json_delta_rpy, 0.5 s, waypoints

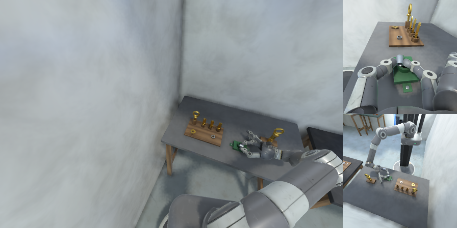R 573 -266 51, 37 86 -34, 92 -39 1, 14, tips 0 -20 176, 30 120 161, 0 18 178, -30 119 162. Base. Camera 19 167 907, 68 9 -73, 13 -99 0

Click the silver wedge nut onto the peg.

{"arm": {"position": {"x": 3.8, "y": 1.6, "z": 20.0}, "rotation": {"roll": -13.0, "pitch": 4.4, "yaw": -0.6}, "grip": 0.00, "thumb": {"thumb_x": 0.0, "thumb_y": 7.3, "thumb_z": -2.8}, "index": {"index_x": 0.0, "index_y": -16.4, "index_z": 11.3}, "middle": {"middle_x": 0.0, "middle_y": -11.3, "middle_z": -4.6}, "ring": {"ring_x": 0.0, "ring_y": -14.9, "ring_z": 10.2}}, "base": {"forward": 0.2, "left": 0.0, "turn_left": 0.0}}
